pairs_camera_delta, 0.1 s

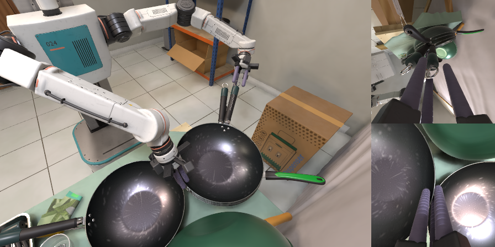R -9 199 567, 35 80 48, 4 50 -87, 13. L 248 -190 805, -31 88 -35, 91 17 -39, 41. Camera 668, -1 -68 -73

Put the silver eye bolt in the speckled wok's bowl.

R: position x=+0 y=+1 z=+2 rotation rx=-0.5 ry=-1.1 rz=+0.0 grip=-13 | L: position x=+0 y=+0 z=-1 rotation rx=-2.7 ry=+8.4 rz=-3.7 grip=-40
